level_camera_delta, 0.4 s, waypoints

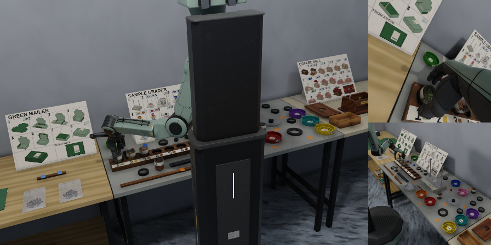R -408 898 1570, 0 100 0, -9 0 100, 74, tips 19 9 149, 31 102 150, 9 102 150, -14 48 79. Base. Camera 957, -3 42 91, 100 6 0

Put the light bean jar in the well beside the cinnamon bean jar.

R511459497500506500499t500500500i500500500m500500500r500500501
